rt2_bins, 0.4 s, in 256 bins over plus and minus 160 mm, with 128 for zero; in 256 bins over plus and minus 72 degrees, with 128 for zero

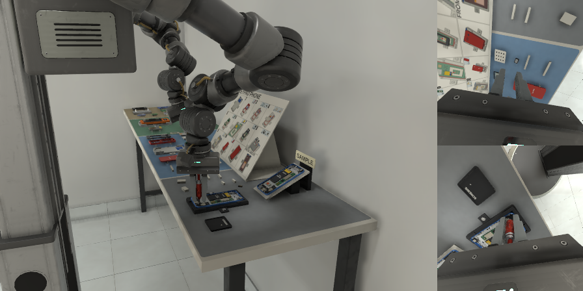R 282 14 44, 0 0 -100, -95 31 0, 15. L 338 348 133, 35 5 -94, -94 1 -35, 22. Base. Camera 106 -773 430, 27 92 -29, 96 -28 0

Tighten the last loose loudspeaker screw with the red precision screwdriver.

0 135 132 128 128 128 217 254 128 128 128 128 128 128 204 128 128 128
